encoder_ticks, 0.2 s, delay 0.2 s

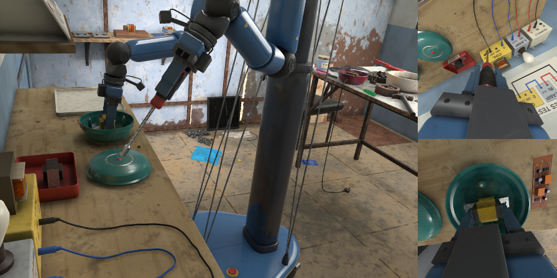R joints -19 10 76 -3 -77 19, 513 -83 866, 17 0 -99, 0 -100 0, 60. L joints 28 -8 134 8 -89 120, 450 375 1107, 59 16 -79, 42 78 47, 33. Torso joints 828. Base. Camera 665 1119 1350, -37 -83 -41, -93 37 8
1837,2164,2918,2012,1168,2266,60,2361,1961,3568,2134,1037,3413,33,828,0,0,2048

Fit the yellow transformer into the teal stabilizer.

1835,2167,2891,2011,1195,2270,50,2362,1960,3569,2135,1039,3412,0,828,0,0,2048
